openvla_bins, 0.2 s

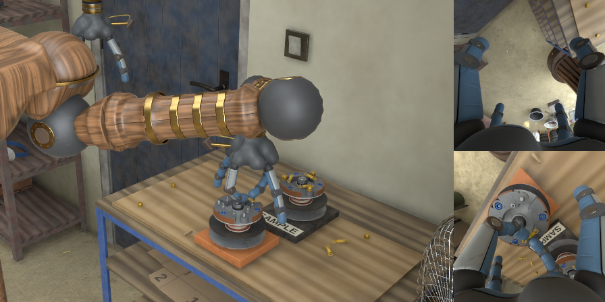R 53 122 1529, -6 92 40, 74 -23 64, 8, tips 0 -14 161, 116 0 177, 0 14 161, -116 0 177. L -400 -247 1862, -3 90 43, 87 24 -44, 195, tips 0 110 179, 110 0 179, 0 -110 179, -110 0 179. Camera 900, 2 -90 -43

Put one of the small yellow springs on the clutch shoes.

129 123 126 128 128 128 12 128 127 128 128 128 128 128 128 128 128 128 128 128 128 128 128 128 128 255 128 128 128 128 128 128 128 128 128 128 128 128
